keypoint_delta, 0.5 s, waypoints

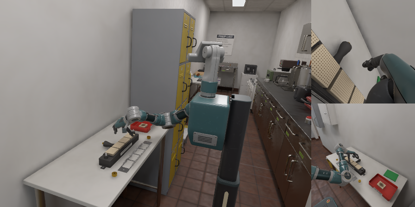R -170 558 1179, 16 86 48, -94 -1 33, 96, tips 15 -12 123, 23 104 125, 6 106 125, -10 40 66, -22 39 59. Base. Camera 665, 2 28 96, 100 -6 0

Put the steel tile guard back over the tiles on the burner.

R538491494472518470505520458t500511502i500488500m500486500r500500500l500500500 B500500500
